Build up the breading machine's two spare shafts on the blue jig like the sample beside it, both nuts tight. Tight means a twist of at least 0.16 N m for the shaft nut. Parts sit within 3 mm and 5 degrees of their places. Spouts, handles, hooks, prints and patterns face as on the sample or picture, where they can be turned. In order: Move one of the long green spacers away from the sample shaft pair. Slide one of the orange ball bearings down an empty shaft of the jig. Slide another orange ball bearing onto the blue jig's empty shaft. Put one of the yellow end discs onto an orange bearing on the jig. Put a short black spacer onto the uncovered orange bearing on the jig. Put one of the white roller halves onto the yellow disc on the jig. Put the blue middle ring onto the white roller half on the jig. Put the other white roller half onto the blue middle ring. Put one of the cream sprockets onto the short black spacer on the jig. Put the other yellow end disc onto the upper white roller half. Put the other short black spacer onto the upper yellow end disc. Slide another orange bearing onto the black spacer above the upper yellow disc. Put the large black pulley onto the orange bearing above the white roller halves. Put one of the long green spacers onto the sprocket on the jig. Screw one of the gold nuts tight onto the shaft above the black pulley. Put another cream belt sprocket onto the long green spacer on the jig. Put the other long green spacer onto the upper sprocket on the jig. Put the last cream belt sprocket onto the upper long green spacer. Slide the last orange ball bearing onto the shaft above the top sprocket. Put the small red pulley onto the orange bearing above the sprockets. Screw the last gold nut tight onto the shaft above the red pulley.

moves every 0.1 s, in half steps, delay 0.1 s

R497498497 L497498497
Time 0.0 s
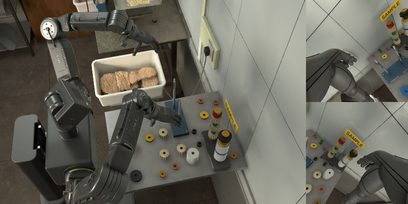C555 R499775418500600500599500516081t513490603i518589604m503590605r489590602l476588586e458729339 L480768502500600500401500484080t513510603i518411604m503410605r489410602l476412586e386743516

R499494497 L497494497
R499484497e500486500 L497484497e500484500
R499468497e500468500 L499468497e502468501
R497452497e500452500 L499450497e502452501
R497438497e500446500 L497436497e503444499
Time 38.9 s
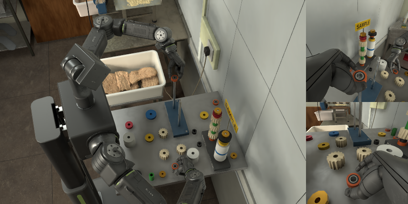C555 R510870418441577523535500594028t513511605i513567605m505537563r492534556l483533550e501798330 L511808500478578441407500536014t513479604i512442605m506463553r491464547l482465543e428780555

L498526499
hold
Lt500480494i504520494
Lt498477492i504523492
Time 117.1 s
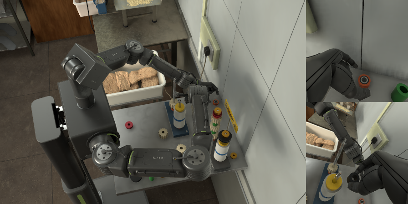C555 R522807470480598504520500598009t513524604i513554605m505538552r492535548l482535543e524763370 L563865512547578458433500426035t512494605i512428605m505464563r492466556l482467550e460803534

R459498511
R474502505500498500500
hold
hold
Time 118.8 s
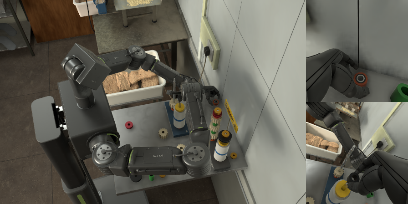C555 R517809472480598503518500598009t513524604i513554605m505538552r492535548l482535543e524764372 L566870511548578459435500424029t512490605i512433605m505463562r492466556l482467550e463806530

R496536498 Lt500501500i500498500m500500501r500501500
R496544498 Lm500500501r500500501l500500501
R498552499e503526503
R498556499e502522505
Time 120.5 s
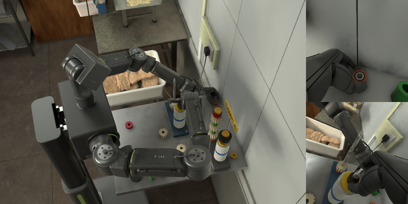C555 R517821472479598504518500598013t512522604i512557606m505538552r492535547l482536542e524769372 L566871510548578459435500424014t513479604i513441605m505464561r492466554l482467549e463807529

R479434472503486508500t500490500i500510500m500499505r500499503l501497502 L493460501500502500500t501485496i502515496m500500497r500500498l501500498
R456448454504482510500t500485500i500514500m500498506r500499506l501498504 L484430507500506500500r500500498e487454536
R440474441504478512500t500482500i500517500m500499506l501499505 L476408512500508500500m500500497r500500498l500500498e480436550
R428514427501478513500i500513500m500500505r500499503l500500504 L465386516500512500500r500500498l500500498e469422561
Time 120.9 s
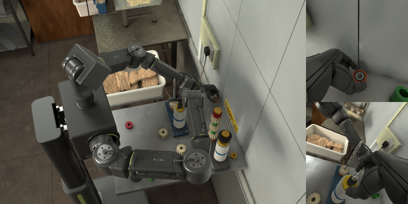C555 R512812466475597504509498600034t512507605i512572606m505536559r492534552l482533546e523768366 L564862511547578458433500426014t513479604i513442605m505464558r492466552l483467547e461802534

R423546419500476515500r500500502l500500503 L455374516500514500500e456416564
R425570415498478514500t501497500 L447366508500516500500m500500497r500500498l500500498e449414561
R425582413498480514500r500500502 L440366495500516500500e445416555
R428588412498482514500l500500501 L433372475498514499500
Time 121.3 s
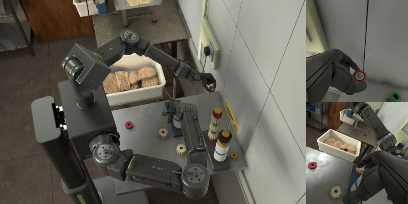C555 R500821453467594500497499600046t513499604i512580606m505536562r492534554l482533549e521774355 L557842513544578455428501431014t513479604i513442605m505463554r492467549l482467544e453788545

R431590411498482514500 L428378455498512499500m500499498r500499498l500499499
R433588410497482514500e468546435 L424388438499510502500
R434586408497480514500e465542443 L424394428499508502500
R435584406497480512500e463534444 L423400419
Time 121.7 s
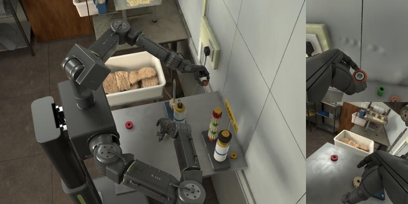C555 R489836438460592496487499599046t513499604i512580606m505536562r492534555l482533550e515783344 L545823505541578453424500435014t513479604i513442605m505463553r492466548l482466543e445779550

R435584406497480512500e460536445 L423406412
R437584407495482511500 L421414407
R436584409495482513500 L419424402500502500500
R440580415495482511500 L418444399e521476491
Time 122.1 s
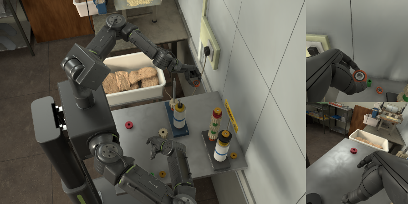C555 R478850423454588490476499597046t513499605i512580606m505536562r492534555l482533550e508789335 L532808491541578452424500435014t513479604i513442605m505463553r492466548l482466543e444774551

R444576421495484511500 L419468402e529480488
R451566435497486507500 L428492417
R460556449495490507500 L437510431
R469544466497492503500 L453516451499502502500
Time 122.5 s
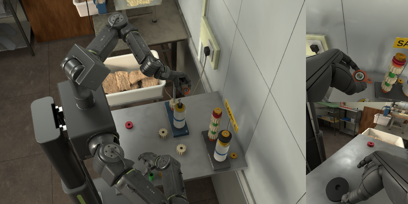C555 R470861411451586484469499595046t513499605i512580606m505536562r492534555l482533550e503793330 L520805477541578452423501436014t513479604i513442605m505463553r492466548l482466543e448772549

R479534478 L464516466e519498491
R487520488 L479510483t503485496i501514496r500499499l500499499e508494497
Le503492499
R496504498500500500500
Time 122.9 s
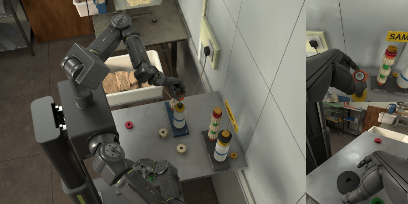C555 R467866408450585483467500594046t513499605i512580606m505536562r492534555l482533550e502794330 L516807472540578452423500436014t514479604i513442605m505463553r492465547l482465543e450771548

hold
L498498499
hold
Lt499485496r499499500
hold
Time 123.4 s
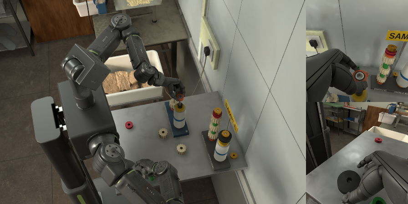C555 R467866408450585483467500594046t513499605i512580606m505536562r492534555l482533550e502795330 L516807472540578452423500436014t515479604i512442605m505463553r492465547l482465542e451771548

R498498504 L496502500
hold
hold
hold
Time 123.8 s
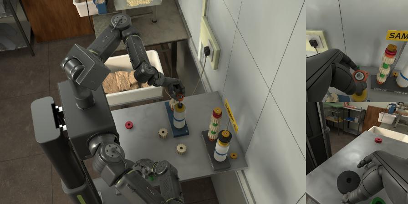C555 R467866408450585483467500594046t513499605i512580606m505536562r492534555l482533550e502795330 L516808472540578452423500436014t513479604i512442605m505463553r491464547l482465542e450771548

R498500499
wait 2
R490508498 L497500501t502477492i504522492m500500501l500500501
R483516495 L496504500t504467486i506531486
R481522494 L496510500i505532485
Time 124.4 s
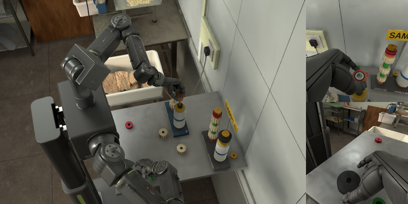C555 R466867408450585483467500594046t513499605i512580606m505536562r492534555l482533550e502795330 L516808472540578452423500436013t513478604i513442605m505463553r491464547l481465543e450772548

R485522494 L496516498t503467486i505532485
R491518496 L498524499t503467485m500500499
R496512498 L498530499
L497532501
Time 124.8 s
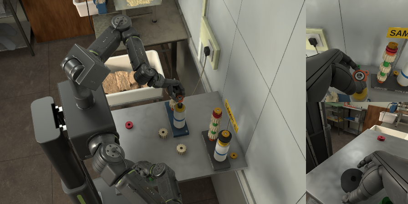C555 R465870407450585483467500594046t513499605i512580606m505536562r492534555l482533550e502797330 L516812472540578452423500437013t512478604i514443605m505462553r491464547l481465543e450774548

L497530501
R497500501 L496520500
hold
L496508498
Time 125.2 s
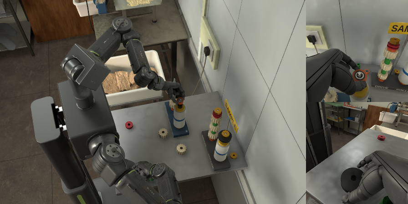C555 R465871408450585483467500594046t513499605i512580606m505536562r492534555l482533550e502797331 L516815473540578452423500436012t513478604i514442605m505463552r491464547l481465543e450776548

hold
hold
hold
L496500498t502483495i502518495
L498494499t501500500i500501500
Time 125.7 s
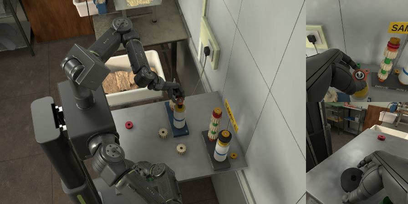C555 R465871408450585483467500594046t513499605i512580606m505536562r492534555l482533550e502797331 L516815472540578452423500436013t513478604i514442605m505463552r491464547l481465543e450776548

L497488501t500501500i500499500
L497486503t500501500i500499500
L497486503t500501500i500499500
Lt500502500i500498500
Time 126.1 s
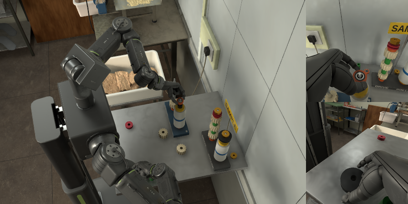C555 R465871408450585483467500594046t513499605i512580606m505536562r492534555l482533550e502797331 L516814473540578452423500436016t513480604i514440606m505463552r491464547l481465543e450776548

Lt499506500i499496500m500501504r500502502l500500501
L497498501t499505500m500500505r500502503l501502503
Li499499500m500500506r500501505l501502504
Lm500500505l500501502
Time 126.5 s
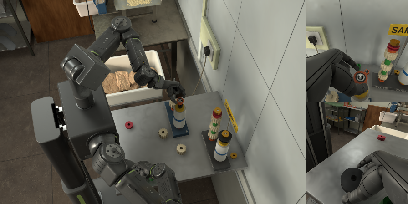C555 R465871408450585483467500594046t513499605i512580606m505536562r492534555l482533550e502797331 L516813473540578452423500436023t513485604i513436606m505463557r491466550l482467545e450775548

Lt500493500i499506500m500500505r500500505l500500504
L498500499t500489500i500511500
L498502499t501490498i501510498m500500501r500500502l501500502
Lt502478493i503523492m500500498r500500498l501500499e502494501
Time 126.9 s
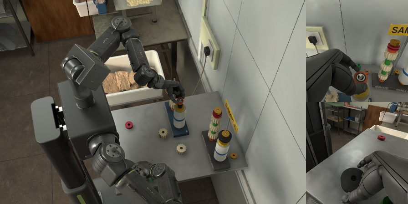C555 R465871408450585483467500594046t513499605i512580606m505536562r492534555l482533550e502797331 L516813473540578452423500436014t513479605i513442606m505463562r491466555l482467549e450775548

Lt503469487i505531485m500500497l501500498
Lt502476490i504525489
L496504498501500498500t502476489i504524489m500500497r500500498l501500498
L496506498t502475489i503525488r500500498
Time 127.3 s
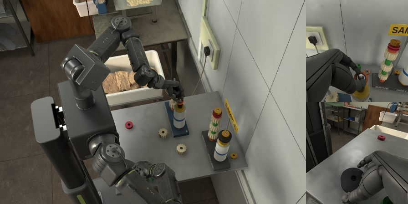C555 R465871408450585483467500594046t513499605i512580606m505536562r492534555l482533550e502797331 L516813473540578452423500436007t513474603i515446605m505463559r491466553l482467548e450775548

L498510499502500496500t503475488i502526487m500500497r500500498l500500498
L498516499504500495500t503474487i502527486r500500498
L496524498505500493500t503473487i504528486m500500498r500500498l500499498
L496528498507500492500t502472486i504529485m500499498r500499498
